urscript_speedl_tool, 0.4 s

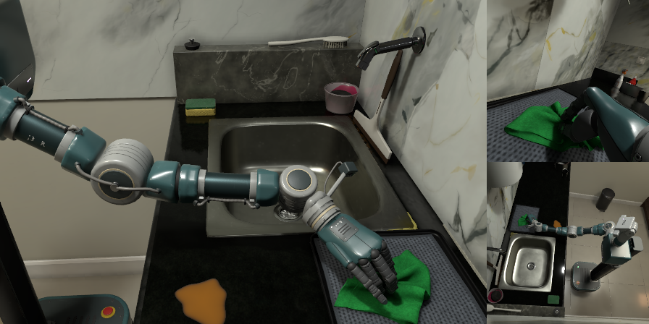R 250 560 502, 55 79 -26, 31 -48 -82, 6, tips 15 32 125, 20 49 125, 4 56 127, -13 50 123, -28 89 109. Camera 1453, 0 54 84, 100 0 0

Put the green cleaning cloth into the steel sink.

speedl(in_tool([0.040, 0.061, -0.119, 0.00, 0.03, -0.02]), a=5)
rq_move(255)
set_thumb([0.001, 0.001, -0.003])
set_index([-0.001, -0.002, -0.003])
set_middle([0.001, -0.003, -0.001])
set_ring([0.001, -0.009, -0.004])
set_little([0.000, -0.006, 0.003])
